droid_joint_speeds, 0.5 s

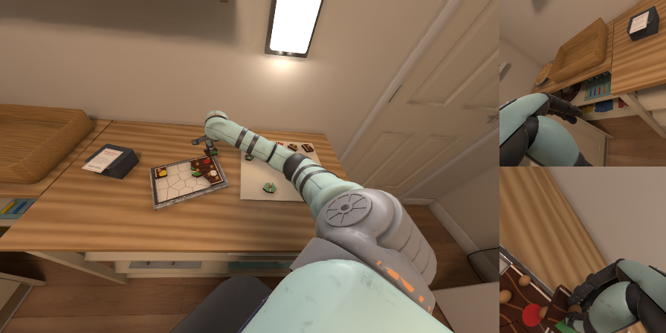R joints 44 46 -24 88 57 -94 77, 608 -325 90, -1 0 -100, 94 -35 -1, 6, tips 13 29 104, 21 46 105, 5 49 105. L joints -51 93 72 125 111 -77 52, 375 417 302, 0 0 -100, -100 0 0, 81, tips 13 10 103, 18 -89 104, 3 -90 105. Torso joints 234. Base. Head -42 42. Camera 125 -56 578, 46 -50 -73, -67 -74 9

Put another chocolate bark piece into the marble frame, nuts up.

[0.34, -0.51, -0.20, -0.41, -0.30, -0.22, 0.44, 1.00, 0.000, 0.000, 0.000, 0.000, 0.000, 0.000, 0.000, 0.000, 0.000, 0.00, 0.00, 0.00, 0.00, 0.00, 0.00, 0.00, 0.00, 0.000, 0.000, 0.000, 0.000, 0.000, 0.000, 0.000, 0.000, 0.000, 0.000, 0.000, 0.000, 0.000, 0.00, 0.00]
